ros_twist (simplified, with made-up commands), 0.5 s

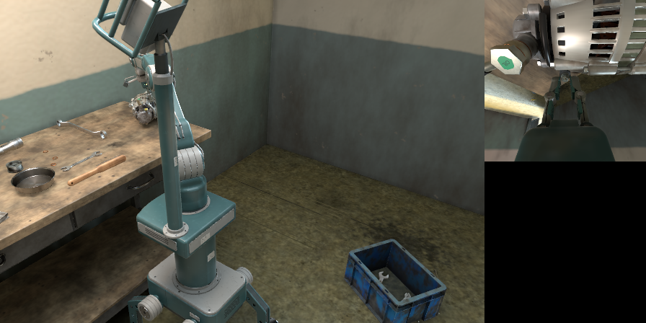R 551 -332 1037, -13 -15 -98, 76 -65 0, 14. Base. Camera -893 938 1748, 50 -71 -49, -81 -58 1

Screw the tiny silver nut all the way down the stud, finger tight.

twist: {linear: {x: 0.003, y: -0.002, z: -0.001}, angular: {x: 0.11, y: 0.12, z: 0.84}}
gripper: {position: 0.000}
cmd_vel: {linear: {x: 0.000, y: 0.000}, angular: {z: 0.000}}
